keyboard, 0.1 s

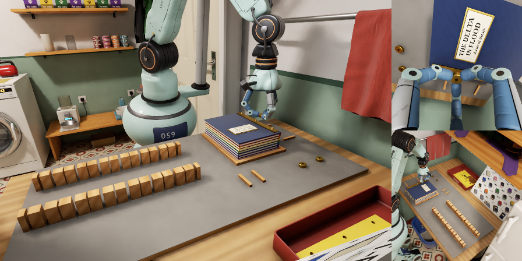R 196 256 671, 0 100 -1, -14 1 99, 15, tips 0 -16 132, 13 8 132, -13 7 132. Base. Camera 363, -2 40 92, 100 4 0

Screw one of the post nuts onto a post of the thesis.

> a1 w12 q11 x15
